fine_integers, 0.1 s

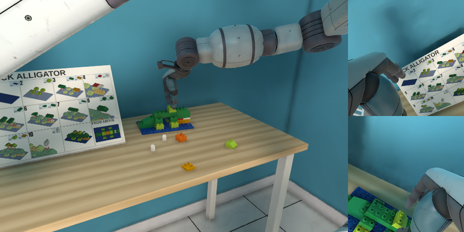R 744 -94 847, 3 -2 -100, 97 -25 3, 28, tips 21 23 153, 22 91 154, 9 53 86. L 637 451 1134, 0 0 -100, -100 0 0, 119, tips 21 14 152, 30 -130 154, 6 -130 154. Base. Camera -151 461 1199, 78 -50 -37, -53 -85 1
74378,-9424,84654,24628,19026,154,2817,2107,2347,15285,2185,9067,15433,899,5342,8560,63712,45084,113383,-22210,22203,-34,11900,2140,1351,15194,2994,-12960,15360,581,-13012,15448,0,0,0

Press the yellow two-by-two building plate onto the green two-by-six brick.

74157,-9356,85167,24643,19047,104,2918,2114,2292,15290,2101,9160,15417,899,5442,9160,63668,45072,113275,-22215,22209,-18,11900,2136,1350,15194,2995,-12959,15360,581,-13010,15448,2,-10,2
